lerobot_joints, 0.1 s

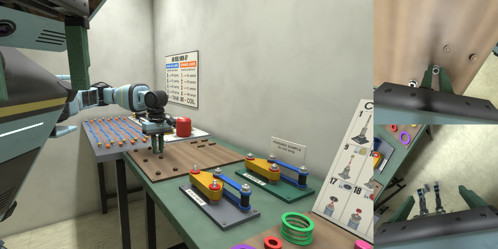R joints 161 39 -83 106 -52 109 -104, 398 -168 311, 0 0 -100, 0 -100 0, 110. L joints 124 98 -91 124 90 -89 -26, 355 478 16, 0 0 -100, -78 -62 0, 16. Torso joints 285. Base. Camera 558 -380 317, -9 97 -22, 100 9 -1
{"right_j1.pos": 161.5, "right_j2.pos": 38.9, "right_j3.pos": -82.7, "right_j4.pos": 105.7, "right_j5.pos": -52.2, "right_j6.pos": 109.2, "right_j7.pos": -104.4, "right_grip.pos": 100, "left_j1.pos": 124.5, "left_j2.pos": 98.1, "left_j3.pos": -91.0, "left_j4.pos": 124.0, "left_j5.pos": 89.5, "left_j6.pos": -89.2, "left_j7.pos": -25.5, "left_grip.pos": 15, "t1.pos": 285.3, "forward.pos": 0.0, "left.pos": 0.0, "turn_left.pos": 0.0}

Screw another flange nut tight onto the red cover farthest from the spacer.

{"right_j1.pos": 161.5, "right_j2.pos": 38.9, "right_j3.pos": -82.7, "right_j4.pos": 105.7, "right_j5.pos": -52.2, "right_j6.pos": 109.2, "right_j7.pos": -104.4, "right_grip.pos": 100, "left_j1.pos": 124.9, "left_j2.pos": 98.1, "left_j3.pos": -90.0, "left_j4.pos": 124.0, "left_j5.pos": 90.3, "left_j6.pos": -90.4, "left_j7.pos": -25.5, "left_grip.pos": 9, "t1.pos": 285.3, "forward.pos": -0.1, "left.pos": 0.1, "turn_left.pos": 0.0}
